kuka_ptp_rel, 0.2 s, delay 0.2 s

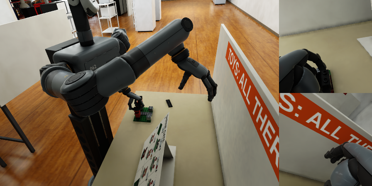R joints 94 42 -63 95 -113 90 -109, 535 48 1238, 0 0 -100, 100 0 0, 96, tips 17 -13 122, 29 106 123, 6 107 125, -18 107 121. L joints -69 67 -36 122 -89 -41 169, 102 226 853, 21 -38 -90, -85 -53 3, 14, tips 17 -25 107, 26 -66 108, 6 -45 63, -14 -42 55. Torso joints 766. Base. Camera 675 -517 1606, -49 68 -55, 84 53 -9

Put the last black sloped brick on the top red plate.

R: PTP_REL {A1 -0.13, A2 0.30, A3 0.03, A4 0.52, A5 -0.02, A6 -0.01, A7 0.23}
L: PTP_REL {A1 0.07, A2 1.82, A3 -1.38, A4 1.91, A5 2.72, A6 -2.14, A7 -3.03}
L: GRIP(0.0)
SET_torso({t1 1.2})
